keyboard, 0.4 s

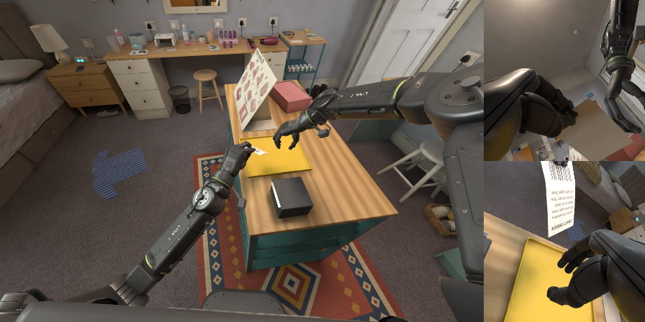R 158 454 463, 0 100 0, -97 0 23, 28, tips 13 19 105, 17 60 105, 3 60 105, -10 60 102, -23 62 92. L 27 394 385, 51 33 80, -15 94 -29, 0, tips 12 -35 103, 20 -41 105, 5 -41 105, -8 -35 47, -18 -35 43. Base. Camera 1405, 0 76 65, 100 0 0

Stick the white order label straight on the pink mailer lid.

L> a11 r1 w28 k1 q16 j1
